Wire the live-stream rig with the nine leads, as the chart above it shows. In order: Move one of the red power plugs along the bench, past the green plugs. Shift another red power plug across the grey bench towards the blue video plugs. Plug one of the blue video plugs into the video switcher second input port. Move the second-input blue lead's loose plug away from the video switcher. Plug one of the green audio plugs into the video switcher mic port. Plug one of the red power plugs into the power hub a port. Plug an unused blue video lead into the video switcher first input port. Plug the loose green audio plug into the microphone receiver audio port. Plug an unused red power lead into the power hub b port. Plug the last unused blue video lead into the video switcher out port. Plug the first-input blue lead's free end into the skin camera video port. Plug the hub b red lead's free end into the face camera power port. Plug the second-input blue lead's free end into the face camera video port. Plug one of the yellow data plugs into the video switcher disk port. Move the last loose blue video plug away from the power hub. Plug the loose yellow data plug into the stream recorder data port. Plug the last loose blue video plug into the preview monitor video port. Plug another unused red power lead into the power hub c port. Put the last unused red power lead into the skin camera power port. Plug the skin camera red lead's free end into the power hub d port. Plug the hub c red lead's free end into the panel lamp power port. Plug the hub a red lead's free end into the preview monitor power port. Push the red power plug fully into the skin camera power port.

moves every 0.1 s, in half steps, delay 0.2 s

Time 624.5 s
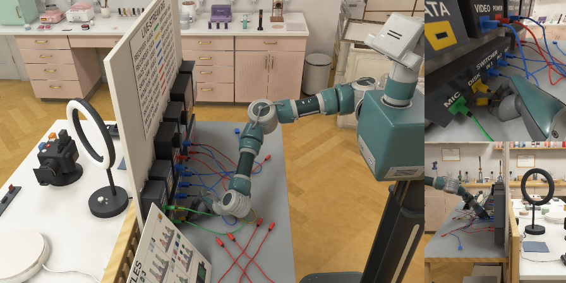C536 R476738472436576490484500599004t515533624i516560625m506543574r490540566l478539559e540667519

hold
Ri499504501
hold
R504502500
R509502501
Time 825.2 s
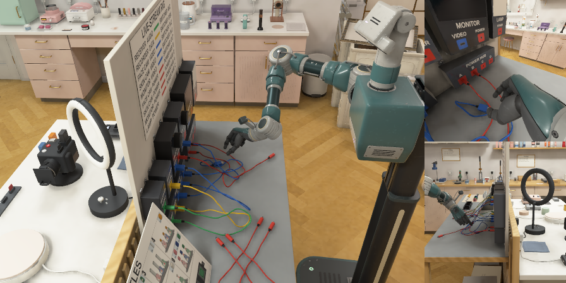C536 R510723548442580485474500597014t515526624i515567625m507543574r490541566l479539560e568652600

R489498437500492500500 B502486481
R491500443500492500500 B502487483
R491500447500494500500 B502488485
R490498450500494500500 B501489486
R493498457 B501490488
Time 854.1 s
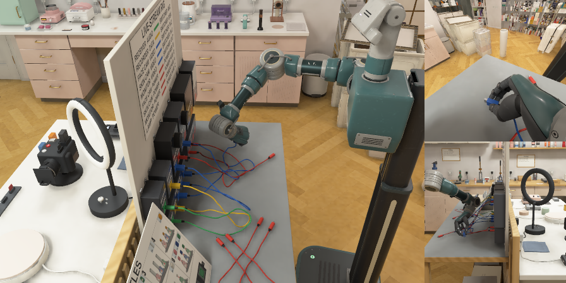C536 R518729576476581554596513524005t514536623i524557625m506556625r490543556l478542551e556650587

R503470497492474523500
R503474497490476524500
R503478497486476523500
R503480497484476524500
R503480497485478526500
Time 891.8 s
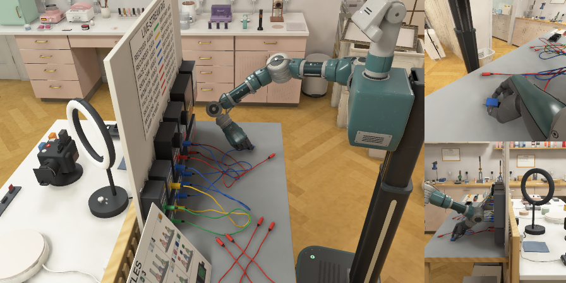C536 R533738573549585520536500407009t516531624i517565625m507545562r490543556l478541551e567662604

Rt499498500i499500500m500499506r500498504l501499503
Ri499500500m499500507r500499503l501497504
R500496496m499500506r500498506l500499504
R496488495t499499500i499501500r500499505l500499503
R490480491m500500502r500500504
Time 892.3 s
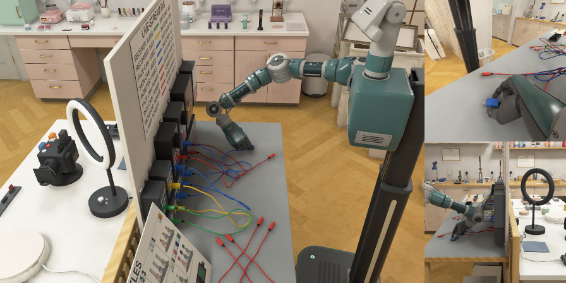C536 R533738573549585520536500407012t516528624i516566625m507544567r490542559l478540553e567662604

R479474487m500500502r500500502l501500502
R473472483m500500502r500500502
R481480486m500500502l501500502
Rm500500502r500500502l500500502
R502498499m500500502
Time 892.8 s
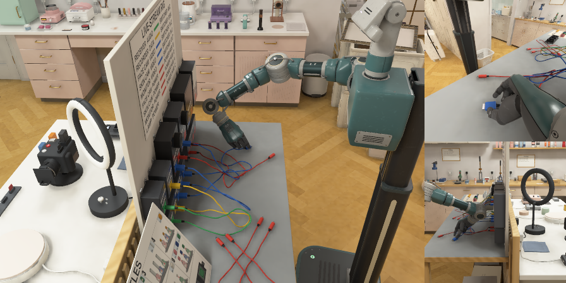C536 R529733571549585520536500407014t515527624i515567625m506544571r490541564l479539557e564660601

Rm500500502
Rl500500501
hold
R503500497500498500500t500502500i500497500
R500500496501488502500
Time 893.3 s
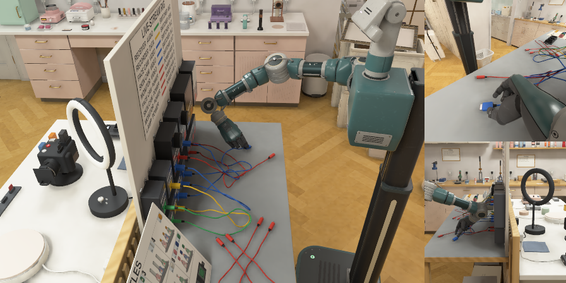C536 R528732571549585520536500407013t515527624i515567625m506544574r490541566l478539559e564660600

R499500492502478504500t500509498i501490498m500500499r500500498l501500499
R498500490502472506500t500503500i500497500m500500501r500499500l501500500
R499500492502470506500t500507499i501493498m500500499r500500499l500500499
R500500494502470506500t500497501i500503501m500500501r500500501l500500501
R500500494502474506500t500502499i500496499m500500499l500499500
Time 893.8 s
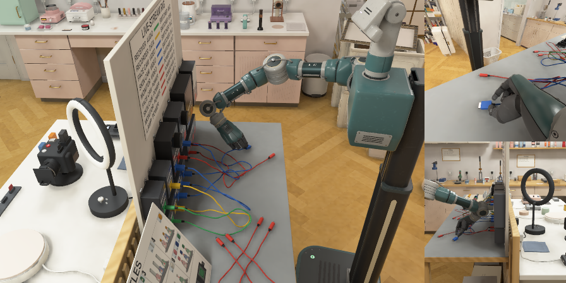C536 R527733570543586528551503414005t515533623i516561625m506544574r490540565l479539559e562660597

R500500494502484504500t500497501i499504501m500500501l500500501
hold
R502498499500498500500
hold
hold
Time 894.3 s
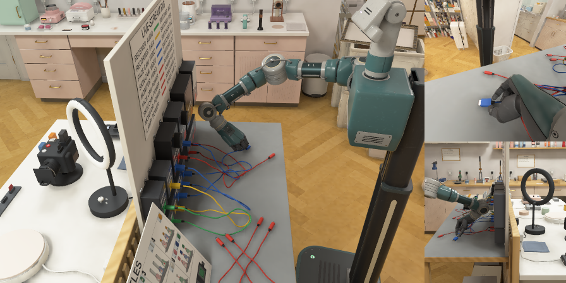C536 R526733569536587535564505423006t515532624i515561625m506544574r490540566l479539560e560658593

hold
R505500491497494499500
R505504487496486495500
R505508485497482497500
R504510488499486498500
R504506494500492500500
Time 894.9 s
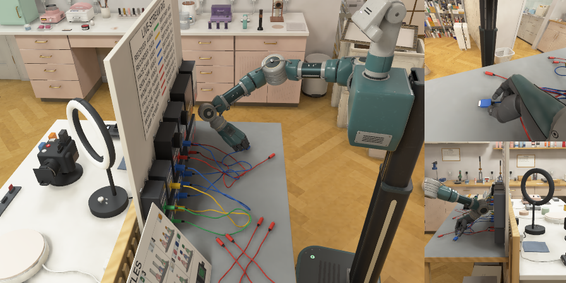C536 R527733568535587535568503426007t515531624i515563625m506544575r490541566l478539560e560659592

hold
hold
hold
hold
hold
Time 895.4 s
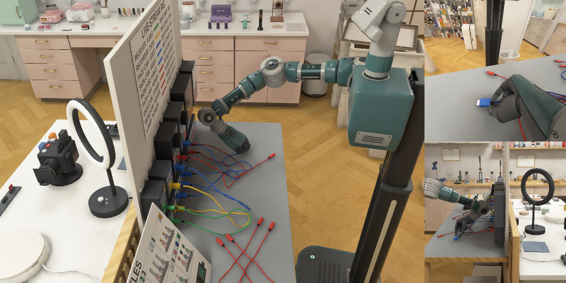C536 R527735567533587537573502431007t515531624i515563625m506544575r490541566l478539560e559660590

hold
R506498498490498508500
R508498499479496517500
R509498501474496522500
R506500500475496519500
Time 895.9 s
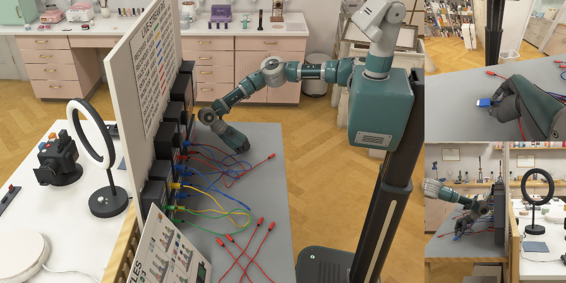C536 R527735567531588535573502432007t515531624i515563625m506544575r490541566l478539560e559659592

R506500498485496511500
R502502495
hold
hold
hold
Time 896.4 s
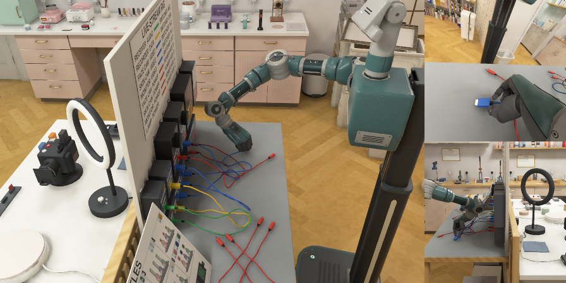C536 R528735567518596521575500434007t515531624i515563625m506544575r490541566l478539560e565657601

hold
hold
hold
R503500501503490503500
R503502503508480503500
